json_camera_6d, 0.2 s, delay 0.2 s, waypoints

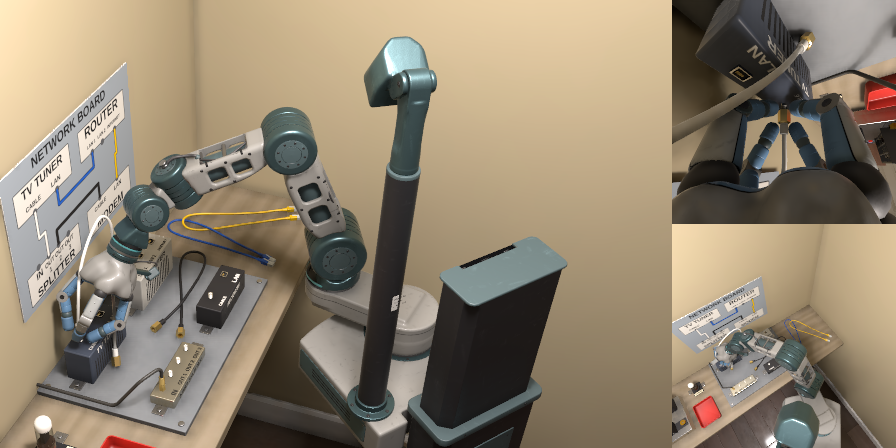R -472 194 1661, -49 86 16, 8 23 -97, 27, tips 0 -23 158, 23 0 157, 0 23 157, -23 0 157. Base. Camera 1312, 7 -79 -61
{"arm": {"position": [-0.472, 0.194, 1.661], "rotation": [0.867, 0.465, 0.180, 0.079, 0.228, -0.970], "gripper": 0.027, "thumb": [0.000, -0.023, 0.158], "index": [0.023, 0.000, 0.157], "middle": [0.000, 0.023, 0.157], "ring": [-0.023, 0.000, 0.157]}, "base": [0.000, 0.000, 0.000]}

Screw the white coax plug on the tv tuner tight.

{"arm": {"position": [-0.473, 0.194, 1.660], "rotation": [0.868, 0.457, 0.195, 0.099, 0.225, -0.969], "gripper": 0.026, "thumb": [0.000, -0.023, 0.158], "index": [0.022, 0.000, 0.157], "middle": [0.000, 0.022, 0.157], "ring": [-0.022, 0.000, 0.157]}, "base": [0.000, 0.000, 0.001]}
